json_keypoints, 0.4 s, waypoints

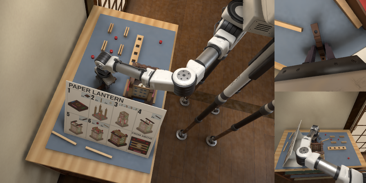R 759 247 822, 1 0 -100, -79 61 -1, 30. Base. Camera 575 753 1852, 1 -44 -90, -97 -21 10
{"arm": {"points": [758.1, 246.8, 942.4, 779.1, 231.6, 822.6, 739.3, 262.5, 822.3]}, "base": [0.0, 0.0, 0.000]}

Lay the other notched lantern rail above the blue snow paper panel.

{"arm": {"points": [758.1, 246.7, 942.3, 767.2, 240.8, 822.4, 751.1, 253.3, 822.3]}}
